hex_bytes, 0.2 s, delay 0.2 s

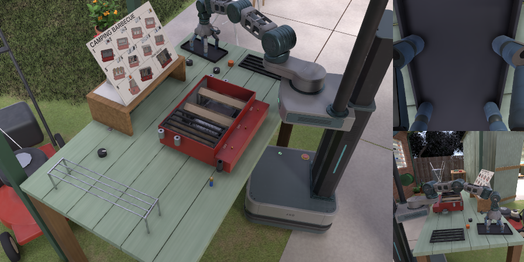R 34 1143 1785, 0 100 0, -99 0 -11, 124, tips 0 -72 161, 71 0 161, 0 71 161, -71 0 161. Base. Camera 1167, -1 72 69, 100 1 0

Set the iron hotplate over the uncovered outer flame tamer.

8DE7F06F08037FF7F30008007C67D98408007D38008407DA7C08007D9800800800
